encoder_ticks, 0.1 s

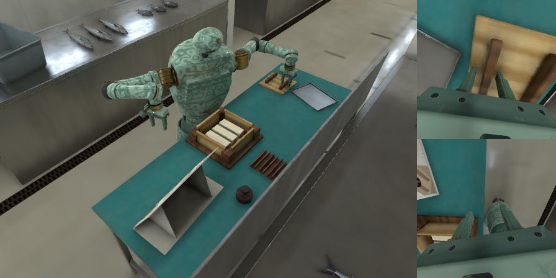R joints 153 80 -114 123 -120 133 -135, 401 -374 189, 0 0 -100, -77 -64 0, 60. L joints 117 137 -98 119 -135 115 -122, 180 588 27, 1 -1 -100, -91 -41 -1, 43. Torso joints 186. Base. Camera 1463 -587 1162, -64 29 -71, 42 91 0
3789,2959,756,3447,686,3556,511,60,3382,3611,939,3404,517,3355,662,43,186,0,0,2048

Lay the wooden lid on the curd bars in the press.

3789,2959,756,3446,686,3555,512,60,3382,3610,938,3404,517,3355,663,3,186,0,0,2048
